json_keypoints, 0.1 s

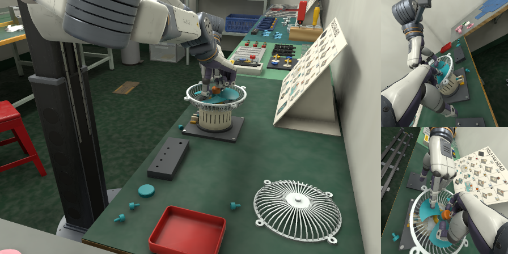R 428 -4 110, 1 -2 -100, 43 90 -2, 17, tips 17 24 106, 17 70 108, 7 43 73, -10 40 66, -21 39 60. L 378 77 96, 8 -26 -96, -28 92 -28, 66, tips 15 6 125, 16 -107 123, 6 -43 74, -10 -41 66, -21 -39 60. Base. Camera 628 -820 459, -28 83 -48, 95 32 0
{"right": {"points": [427.1, -1.4, 229.7, 420.5, -20.8, 110.0, 436.4, 12.8, 109.5], "thumb": [16.6, 24.4, 106.1], "index": [16.9, 69.9, 107.6], "middle": [6.6, 43.1, 73.4], "ring": [-9.9, 40.0, 66.2], "little": [-21.5, 38.8, 59.7]}, "left": {"points": [368.5, 109.1, 211.3, 366.2, 116.8, 84.1, 390.4, 37.9, 107.8], "thumb": [15.0, 5.9, 124.6], "index": [15.7, -106.8, 123.2], "middle": [6.0, -43.2, 73.9], "ring": [-9.8, -40.5, 65.9], "little": [-21.2, -39.0, 59.6]}, "base": [0.0, 0.0, 0.000]}

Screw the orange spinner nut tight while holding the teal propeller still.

{"right": {"points": [430.8, -2.6, 229.7, 428.8, -22.7, 110.0, 434.2, 14.4, 109.5], "thumb": [16.6, 24.3, 106.2], "index": [16.8, 70.0, 107.6], "middle": [5.6, 44.1, 74.3], "ring": [-10.0, 40.1, 65.7], "little": [-21.3, 38.7, 59.8]}, "left": {"points": [372.4, 106.8, 205.9, 368.8, 117.2, 78.8, 393.8, 37.6, 100.9], "thumb": [15.1, 6.0, 124.5], "index": [12.7, -111.8, 119.2], "middle": [6.0, -43.8, 74.6], "ring": [-9.9, -40.6, 65.4], "little": [-21.0, -38.9, 59.6]}}
